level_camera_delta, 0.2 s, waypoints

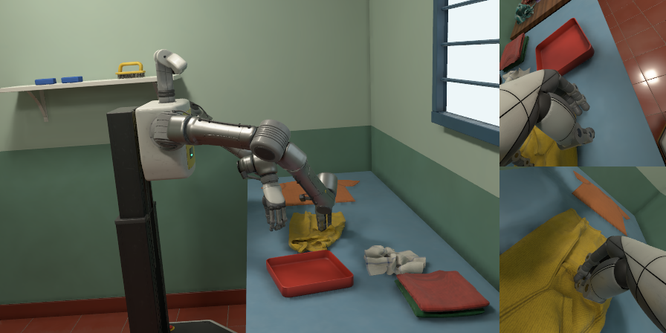R 230 657 1765, 1 100 4, 10 -4 99, 0, tips 19 51 131, 25 61 135, 7 58 134, -11 57 132. L 36 600 1691, -6 98 20, -31 -21 93, 31, tips 15 -27 134, 25 -73 135, 6 -74 136, -12 -74 131. Base. Camera 1482, -2 22 98, 100 7 0

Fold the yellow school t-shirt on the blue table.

R504493501t500507497i499492497m500499500r500500500 L500500500500500500501t500499500i500499499m500499500r500501500 B500500500
